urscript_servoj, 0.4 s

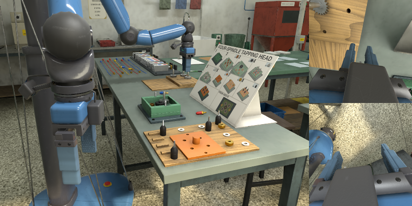R joints 70 27 79 0 -106 -70, 258 -698 156, 0 0 -100, 0 -100 0, 94. L joints 16 18 84 0 -103 4, 529 344 112, 0 -1 -100, 34 -94 1, 26. Torso joints 770. Base. Camera 412 -1112 415, -4 94 -33, 100 4 0
servoj([1.2181, 0.4745, 1.3737, 0.0002, -1.8484, -1.2180]) # right
rq_move(0) # right
servoj([0.2813, 0.3190, 1.4745, 0.0059, -1.7932, 0.0718]) # left
rq_move(184) # left
set_torso([0.770])
set_base([0.000, 0.000, 0.0000])

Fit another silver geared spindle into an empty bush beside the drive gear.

servoj([0.4530, 0.4740, 1.2521, 0.0012, -1.7225, -0.1001]) # left
set_base([0.000, 0.000, -0.0001])
